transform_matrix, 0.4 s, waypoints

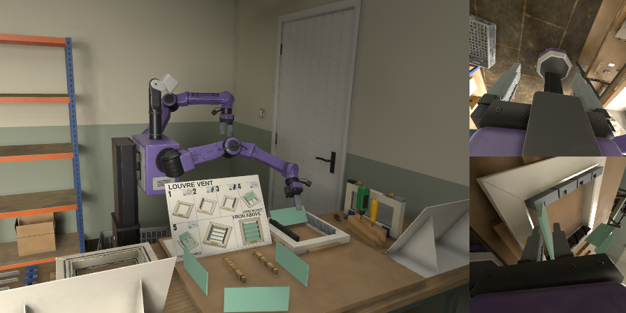R 624 -447 95, -17 -63 -75, 0 -77 64, 21. L 523 181 370, 0 0 -100, 0 -100 0, 94. Base. Camera -380 -1768 708, 43 87 -22, 90 -44 3
right matrix: 0.985 -0.002 -0.170 0.624 -0.111 -0.766 -0.634 -0.447 -0.129 0.643 -0.755 0.095; gripper: 0.021
left matrix: 1.000 0.001 0.000 0.523 0.001 -1.000 0.000 0.181 0.000 0.000 -1.000 0.370; gripper: 0.094
base: 0.000 0.000 0.000

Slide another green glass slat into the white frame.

right matrix: 0.983 -0.071 -0.169 0.613 -0.163 -0.761 -0.628 -0.436 -0.084 0.644 -0.760 0.146
